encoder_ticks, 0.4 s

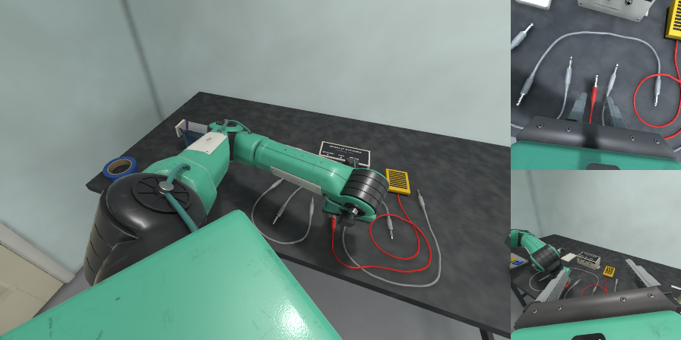R joints 36 22 -21 133 -121 67 -13, 516 -31 332, 48 86 -18, 87 -43 26, 110. L joints 57 48 -70 127 -133 107 108, 495 238 65, 30 25 -92, 62 -78 -1, 35. Torso joints 600. Camera 101 68 594, 40 59 -70, 83 -56 0
2457,2300,1809,3562,676,2806,1900,110,2699,2592,1247,3498,539,3263,3277,35,600

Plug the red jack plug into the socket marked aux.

2455,2300,1809,3562,676,2805,1899,110,2671,2599,1212,3469,493,3211,3279,27,600
